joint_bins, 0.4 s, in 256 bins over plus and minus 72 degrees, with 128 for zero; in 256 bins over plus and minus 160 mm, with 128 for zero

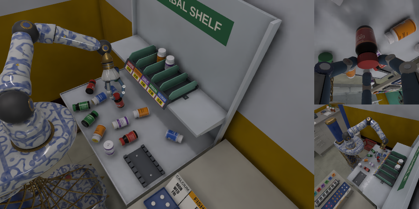R joints -69 73 -67 99 43 64 68, 465 89 866, -12 -48 -87, 25 -86 44, 37, tips 0 -27 146, 28 16 148, -18 11 147. Torso joints 568. Base. Camera 142 -658 1728, 42 50 -76, 81 -59 5

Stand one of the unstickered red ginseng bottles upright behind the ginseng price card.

119 112 118 128 107 126 93 39 128 128 128 128 128 128 128 128 128 128 128 128 128
